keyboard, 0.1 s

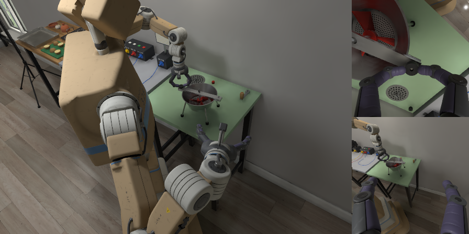R 81 581 501, 23 41 89, 95 12 -30, 126, tips 0 -74 146, 0 74 147. L -60 897 1142, 1 100 0, -100 1 2, 20, tips 0 21 129, 0 -16 130. Base. Camera 1046, -7 70 71, 99 10 0

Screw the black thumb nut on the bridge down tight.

L> s1 e11 x15 thumb 0 -1 0 index 0 2 -1
